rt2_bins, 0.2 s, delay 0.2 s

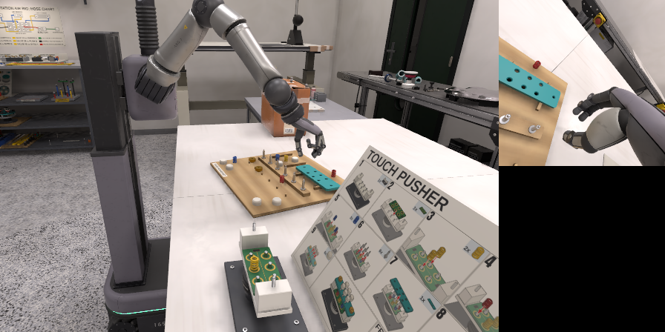R 499 -394 892, 0 0 -100, 99 -16 0, 26, tips 13 20 105, 20 58 106, 5 59 105, -9 34 55. Base. Camera 168 -1213 1220, 18 90 -39, 98 -19 2

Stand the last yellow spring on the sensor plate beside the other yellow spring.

0 130 162 121 128 127 155 174 128 128 128 128 128 128 128 128 128 128 128 128 128 128 128
